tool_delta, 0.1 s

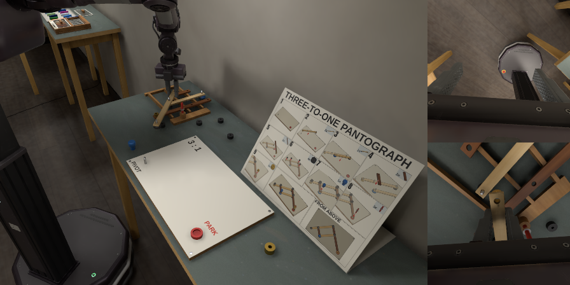R -171 618 1166, 0 100 1, 99 0 -17, 19. L -791 350 1440, 0 100 0, 93 0 -38, 110. Base. Camera 704, -1 60 80, 100 1 0

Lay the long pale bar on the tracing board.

R447504497500499475481 L499500500500500500500 B500500500
